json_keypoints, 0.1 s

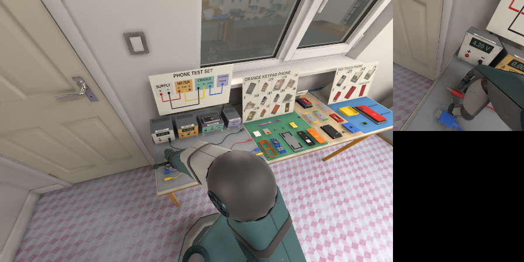R 84 567 7, -34 10 -94, 54 83 -11, 12, tips 18 28 106, 17 66 107, 7 43 74. Base. Head 46 52. Camera -8 227 696, 43 44 -79, 72 -70 0
{"arm": {"points": [124.1, 554.8, 119.2, 75.0, 553.7, 8.5, 92.2, 580.2, 5.2], "thumb": [17.5, 27.9, 106.3], "index": [17.4, 65.9, 107.3], "middle": [6.6, 43.3, 73.7]}, "base": [0.0, 0.0, 0.000], "head": [0.802, 0.909]}

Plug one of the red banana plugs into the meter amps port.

{"arm": {"points": [124.5, 555.6, 110.0, 75.7, 554.7, -0.7, 92.9, 581.0, -4.0], "thumb": [17.5, 28.2, 106.8], "index": [17.5, 65.6, 107.1], "middle": [6.6, 43.7, 73.1]}}
